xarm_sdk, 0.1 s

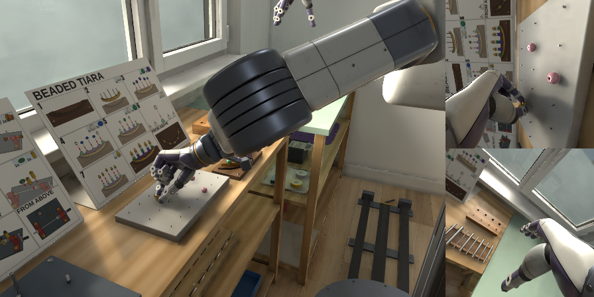R 431 -281 356, 0 0 -100, 100 0 0, 96, tips 15 -12 123, 21 106 124, 4 106 125, -13 107 122, -28 104 102. L 543 323 34, 34 59 -73, -87 50 0, 0, tips 15 -36 125, 16 -58 125, 6 -44 70, -10 -40 62, -21 -40 56. Base. Camera 116 850 475, 41 -80 -44, -89 -45 -1
right.set_servo_cartesian([431.2, -281.1, 355.7, -180.0, 0.0, 90.0])
right.set_gripper_position(850)
right.move_thumb(14.9, -12.0, 123.1)
right.move_index(21.1, 105.7, 124.2)
right.move_middle(3.9, 106.3, 125.3)
right.move_ring(-12.5, 106.7, 121.6)
right.move_little(-28.1, 104.4, 102.2)
left.set_servo_cartesian([543.3, 323.5, 34.4, 179.8, 43.0, -120.2])
left.set_gripper_position(3)
left.move_thumb(15.1, -35.8, 124.6)
left.move_index(15.8, -58.1, 125.4)
left.move_middle(6.2, -44.1, 70.0)
left.move_ring(-10.0, -40.5, 62.0)
left.move_little(-21.4, -40.1, 55.7)
base.move(0.0, 0.0, 0.0)

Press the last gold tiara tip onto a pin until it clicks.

right.set_servo_cartesian([431.1, -281.0, 355.7, -180.0, 0.0, 90.0])
left.set_servo_cartesian([542.5, 322.0, 32.5, 179.9, 53.1, -120.1])
left.set_gripper_position(5)
left.move_thumb(14.7, -39.3, 124.0)
left.move_index(16.0, -55.4, 124.6)
left.move_middle(6.1, -43.8, 70.5)
left.move_ring(-10.1, -40.2, 62.3)
left.move_little(-21.0, -40.2, 55.6)
